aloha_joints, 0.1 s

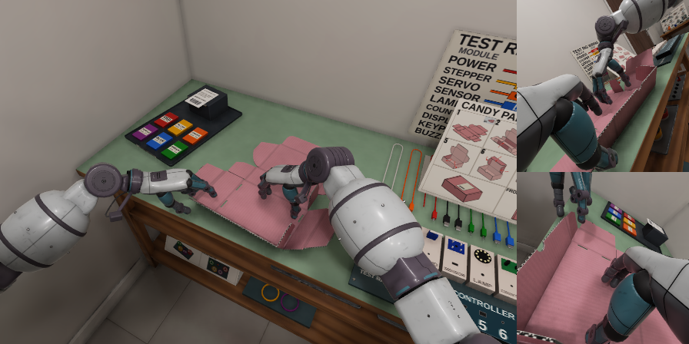R joints 75 29 -63 88 75 -62 -28, 731 16 844, -1 0 -100, 28 96 -1, 90, tips 21 3 153, 30 113 155, 6 113 155. L joints 17 35 -1 116 74 -49 -39, 612 215 865, 34 -37 -86, -60 62 -50, 47, tips 21 -12 153, 21 -104 155, 9 -54 93. Torso joints 490. Base. Camera 204 -183 1558, 62 31 -72, 46 -89 1
[0.299, 0.603, -0.021, 2.032, 1.285, -0.856, -0.676, 0.39, 0.021, -0.012, 0.153, 0.021, -0.104, 0.155, 0.009, -0.054, 0.093, 1.305, 0.510, -1.102, 1.534, 1.300, -1.075, -0.485, 0.75, 0.021, 0.003, 0.153, 0.030, 0.113, 0.155, 0.006, 0.113, 0.155, 0.490, 0.000, 0.000, 0.000]

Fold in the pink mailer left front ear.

[0.291, 0.595, -0.023, 2.020, 1.284, -0.849, -0.694, 0.40, 0.021, -0.012, 0.153, 0.021, -0.104, 0.155, 0.009, -0.054, 0.094, 1.294, 0.510, -1.105, 1.531, 1.292, -1.062, -0.490, 0.75, 0.022, 0.003, 0.153, 0.030, 0.112, 0.155, 0.006, 0.114, 0.155, 0.491, 0.000, 0.000, 0.000]
